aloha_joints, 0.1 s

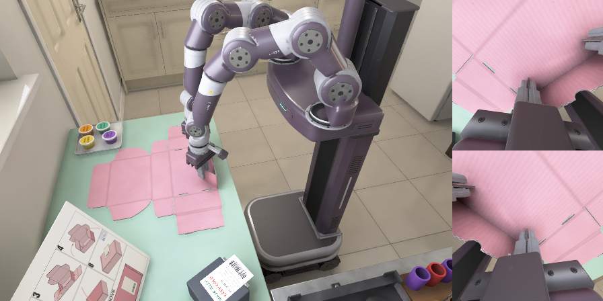R joints -19 63 3 102 -1 12 -32, 428 -61 40, -1 0 -100, 78 -62 0, 6. L joints -17 36 57 65 0 22 -34, 430 79 41, 0 0 -100, -77 -63 0, 6. Torso joints 754. Base. Camera 475 818 833, -13 -72 -68, -98 20 -3
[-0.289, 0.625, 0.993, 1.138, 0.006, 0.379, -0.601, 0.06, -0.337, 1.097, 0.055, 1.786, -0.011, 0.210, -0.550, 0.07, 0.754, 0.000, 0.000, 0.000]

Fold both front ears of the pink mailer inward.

[-0.240, 0.657, 0.969, 1.112, 0.001, 0.394, -0.314, 0.00, -0.386, 1.063, 0.085, 1.837, -0.033, 0.153, -0.822, 0.00, 0.754, 0.000, 0.000, 0.000]
